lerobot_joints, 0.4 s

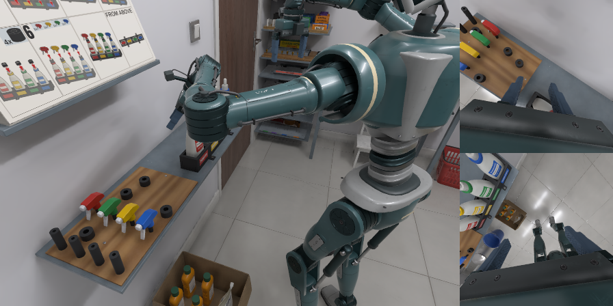R joints 114 2 -87 78 -67 98 -101, 411 69 355, 0 0 -100, 0 -100 0, 110. L joints 41 85 -41 116 51 -92 90, 415 515 204, 27 51 -81, 88 -47 -1, 52. Torso joints 480. Base. Camera -356 733 611, 72 -40 -56, -48 -87 1
{"right_j1.pos": 113.8, "right_j2.pos": 1.7, "right_j3.pos": -87.4, "right_j4.pos": 78.1, "right_j5.pos": -67.3, "right_j6.pos": 97.7, "right_j7.pos": -101.4, "right_grip.pos": 100, "left_j1.pos": 40.5, "left_j2.pos": 85.1, "left_j3.pos": -41.2, "left_j4.pos": 116.0, "left_j5.pos": 50.9, "left_j6.pos": -91.9, "left_j7.pos": 90.0, "left_grip.pos": 48, "t1.pos": 479.8, "forward.pos": 0.0, "left.pos": 0.0, "turn_left.pos": 0.0}

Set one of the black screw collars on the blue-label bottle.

{"right_j1.pos": 113.8, "right_j2.pos": 1.7, "right_j3.pos": -87.4, "right_j4.pos": 78.0, "right_j5.pos": -67.3, "right_j6.pos": 97.7, "right_j7.pos": -101.4, "right_grip.pos": 100, "left_j1.pos": 34.9, "left_j2.pos": 102.3, "left_j3.pos": -48.3, "left_j4.pos": 111.8, "left_j5.pos": 73.1, "left_j6.pos": -74.2, "left_j7.pos": 90.3, "left_grip.pos": 48, "t1.pos": 479.8, "forward.pos": 0.0, "left.pos": 0.0, "turn_left.pos": 0.0}
